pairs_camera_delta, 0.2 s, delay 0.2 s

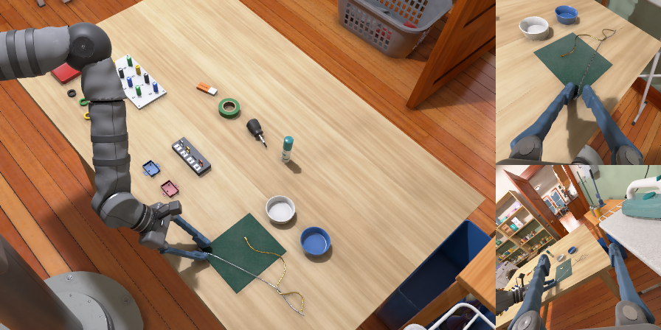R -68 405 825, 75 -41 52, 50 87 -4, 124. L -112 205 1213, 70 47 53, -16 83 -53, 17. Camera 1159, 4 -53 -85

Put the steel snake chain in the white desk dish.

R: position x=+0 y=+0 z=+0 | L: position x=-5 y=+1 z=+3 rotation rx=-0.1 ry=+0.1 rz=+0.0
